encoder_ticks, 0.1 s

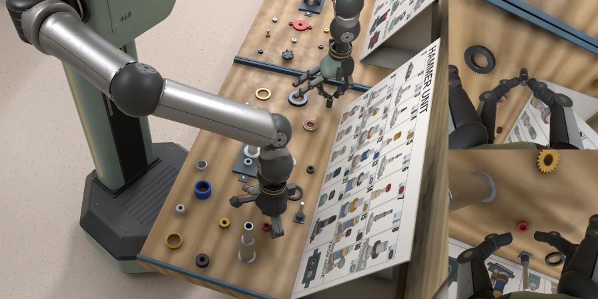R joints 95 8 -124 62 -62 20 -3, 639 -99 829, -1 0 -100, -87 50 0, 33, tips 0 -26 129, 23 103 129, 0 25 131, -23 103 129. L joints 104 53 -123 101 -67 4 -3, 512 342 853, 0 0 -100, 76 64 0, 12, tips 0 17 145, 23 -102 129, 0 -13 147, -23 -102 129. Torso joints 719. Camera 1014 -663 1945, -42 46 -78, 74 67 0
3133,2134,638,2750,1337,2275,2019,33,0,-26,129,23,103,129,0,25,131,-23,103,129,3235,2651,643,3201,1289,2093,2012,12,0,17,145,23,-102,129,0,-13,147,-23,-102,129,719

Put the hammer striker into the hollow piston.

3133,2134,638,2750,1337,2275,2019,33,0,-26,129,23,102,129,0,25,130,-23,102,129,3235,2651,644,3201,1289,2093,2012,0,0,13,145,23,-102,129,0,-7,147,-23,-102,129,719
